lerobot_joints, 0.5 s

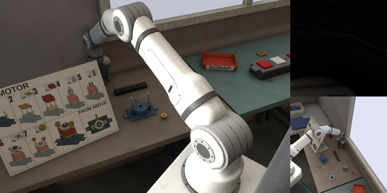R joints 14 59 67 0 54 -5, 725 -165 13, 0 0 -100, -15 -99 0, 67. Torso joints 496. Camera -44 389 698, 50 -57 -65, -77 -64 -3
{"j1.pos": 13.8, "j2.pos": 58.8, "j3.pos": 66.8, "j4.pos": -0.3, "j5.pos": 54.3, "j6.pos": -5.2, "grip.pos": 61, "t1.pos": 496.4}

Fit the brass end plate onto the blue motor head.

{"j1.pos": 13.8, "j2.pos": 58.8, "j3.pos": 66.7, "j4.pos": -0.3, "j5.pos": 54.5, "j6.pos": -5.2, "grip.pos": 23, "t1.pos": 496.4}
